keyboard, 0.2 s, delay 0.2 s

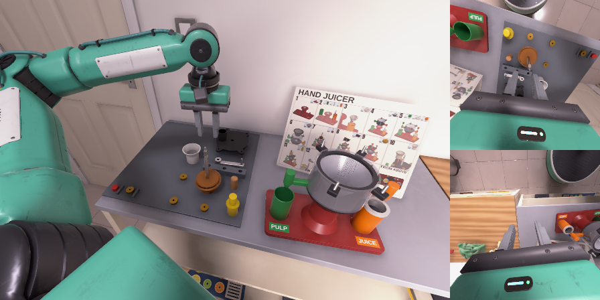R 604 204 82, 0 100 0, -99 0 11, 43. L -45 309 443, 1 100 0, -99 1 17, 30. Base. Head 36 40. Camera 566, 0 64 76, 100 0 0

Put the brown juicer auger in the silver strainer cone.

L> a1 f7
